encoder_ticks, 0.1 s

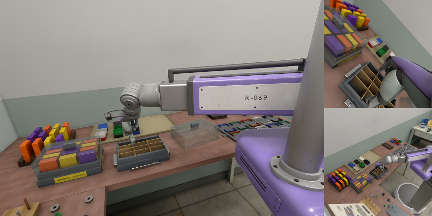R joints -75 88 59 -30 -66 53, 283 577 120, 0 -5 -100, 88 47 -2, 46, tips 15 3 122, 15 92 121, 6 36 87, -9 31 78, -18 32 70. Torso joints 697. Base. Camera -283 418 441, 95 2 -33, 1 -100 -5
1197,3044,59,1710,1300,2655,46,15,3,122,15,92,121,6,36,87,-9,31,78,-18,32,70,697,0,0,2048

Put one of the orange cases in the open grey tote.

1186,3062,85,1739,1324,2537,34,15,13,122,15,87,122,6,36,87,-9,31,78,-18,32,70,697,0,0,2048
